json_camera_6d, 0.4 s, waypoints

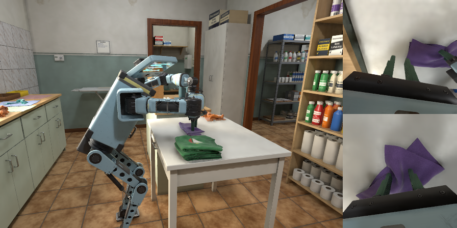R 166 105 1415, 0 97 25, -44 22 -87, 45. L 153 -59 1594, -8 97 22, 5 22 -97, 26. Base. Camera 1291, 1 -97 -25
{"right": {"position": [0.166, 0.105, 1.415], "rotation": [0.896, 0.116, -0.429, -0.444, 0.222, -0.868], "gripper": 0.045}, "left": {"position": [0.153, -0.059, 1.594], "rotation": [0.995, 0.066, 0.071, 0.055, 0.224, -0.973], "gripper": 0.026}, "base": [0.000, 0.000, 0.000]}

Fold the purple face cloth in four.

{"right": {"position": [0.166, 0.104, 1.416], "rotation": [0.897, 0.119, -0.426, -0.443, 0.211, -0.872], "gripper": 0.039}, "left": {"position": [0.154, -0.059, 1.594], "rotation": [0.995, 0.066, 0.071, 0.055, 0.224, -0.973], "gripper": 0.026}, "base": [0.000, 0.000, 0.000]}
